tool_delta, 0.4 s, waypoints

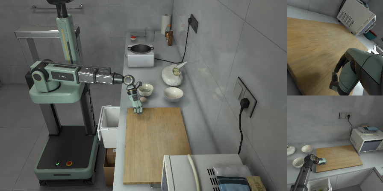R -31 964 1125, 0 100 -1, 41 -1 -91, 1, tips 18 34 106, 19 56 108, 7 43 68, -10 41 60. Camera 1003, 0 59 81, 100 -1 0

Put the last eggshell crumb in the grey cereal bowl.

R528495467497506499499t500501499i500497499m500500501r500500500
